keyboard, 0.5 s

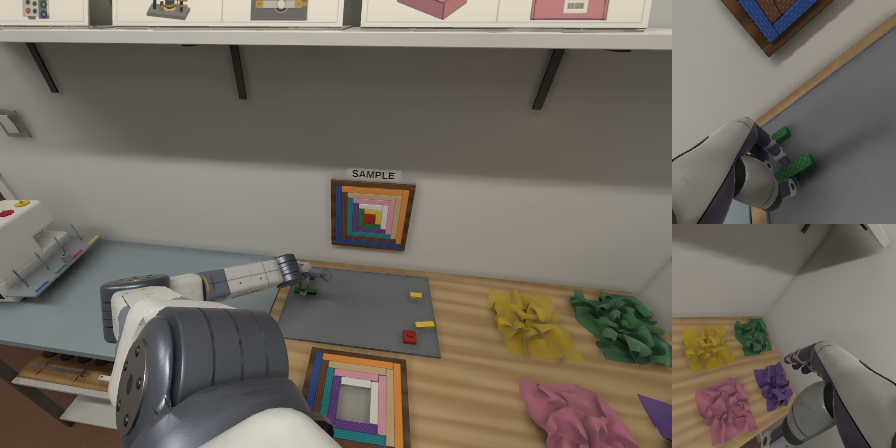R 448 217 224, 0 100 0, 86 0 52, 96, tips 15 -12 123, 21 106 124, 4 106 125, -13 107 122, -28 104 102. L -99 712 633, 0 100 4, -12 4 -99, 4, tips 15 -33 124, 16 -61 125, 7 -44 69, -10 -40 61, -20 -39 56. Base. Camera 739, 0 58 81, 100 0 0

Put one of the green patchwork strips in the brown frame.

L> d15 r28 s38 e12 x4 middle 0 0 -4 ring 0 -1 -4 little -1 -1 -3
